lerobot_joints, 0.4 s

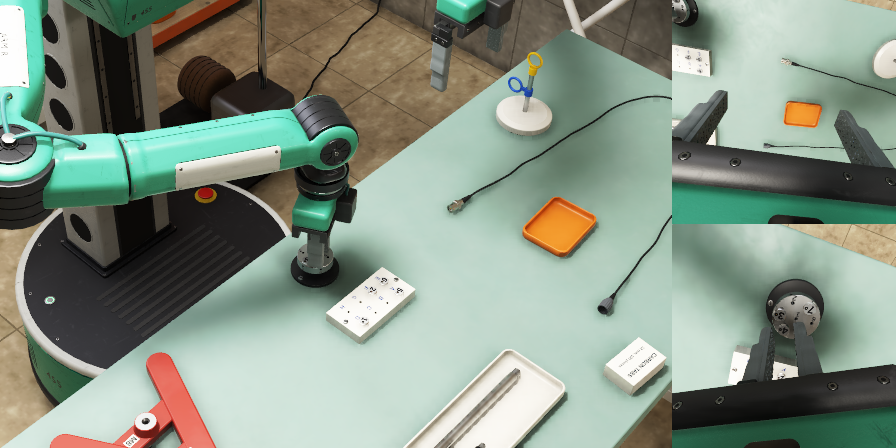R joints 81 39 -91 104 -99 85 -142, 568 -164 54, 1 -1 -100, -46 89 -1, 20. L joints 85 20 -63 88 84 -115 66, 611 71 271, 0 0 -100, 0 100 0, 110. Torso joints 589. Camera 1256 -955 1150, -45 54 -71, 74 67 4
{"right_j1.pos": 80.8, "right_j2.pos": 39.3, "right_j3.pos": -90.6, "right_j4.pos": 103.9, "right_j5.pos": -99.4, "right_j6.pos": 85.5, "right_j7.pos": -142.4, "right_grip.pos": 18, "left_j1.pos": 85.0, "left_j2.pos": 19.9, "left_j3.pos": -62.6, "left_j4.pos": 88.5, "left_j5.pos": 83.8, "left_j6.pos": -115.4, "left_j7.pos": 66.0, "left_grip.pos": 100, "t1.pos": 589.1}

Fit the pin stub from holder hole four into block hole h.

{"right_j1.pos": 80.2, "right_j2.pos": 39.2, "right_j3.pos": -90.9, "right_j4.pos": 103.6, "right_j5.pos": -100.0, "right_j6.pos": 84.9, "right_j7.pos": -142.5, "right_grip.pos": 18, "left_j1.pos": 85.0, "left_j2.pos": 19.8, "left_j3.pos": -62.6, "left_j4.pos": 88.5, "left_j5.pos": 83.8, "left_j6.pos": -115.4, "left_j7.pos": 66.0, "left_grip.pos": 100, "t1.pos": 589.1}
